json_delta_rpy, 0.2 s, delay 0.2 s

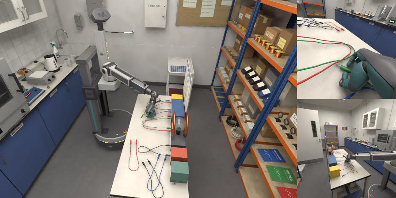R 564 -519 -1, 32 -35 -88, -78 -63 -4, 5, tips 18 30 105, 18 65 105, 7 34 78, -8 29 71, -17 31 63. Base. Camera 597 -1783 1152, -5 81 -59, 100 6 1

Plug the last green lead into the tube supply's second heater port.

{"arm": {"position": {"x": -0.3, "y": 0.3, "z": -1.7}, "middle": {"middle_x": 0.2, "middle_y": 0.4, "middle_z": 1.3}, "ring": {"ring_x": -1.0, "ring_y": 1.0, "ring_z": 1.5}}}
